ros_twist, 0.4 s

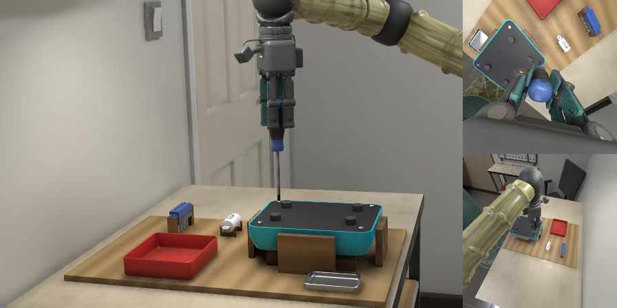R 674 -36 1110, 1 -1 -100, 47 -88 1, 31. Base. Camera 394 1362 1339, 25 -95 -20, -97 -25 -4

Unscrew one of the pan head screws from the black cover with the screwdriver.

twist: {linear: {x: 0.001, y: -0.001, z: 0.031}, angular: {x: -0.02, y: 0.00, z: -0.44}}
gripper: {position: 0.000}
cmd_vel: {linear: {x: 0.000, y: 0.000}, angular: {z: 0.000}}
